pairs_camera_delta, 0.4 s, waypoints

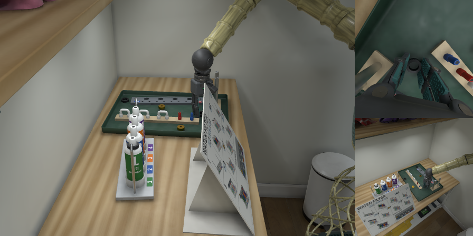R 100 -29 1586, 0 88 48, -93 17 -32, 31. Base. Camera 1557, 0 -88 -48

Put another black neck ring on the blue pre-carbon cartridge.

position x=-2 y=-16 z=-13 rotation rx=+0.6 ry=+0.0 rz=+0.0 grip=-30 | base forward=+0 left=+0 turn_left=+0.0
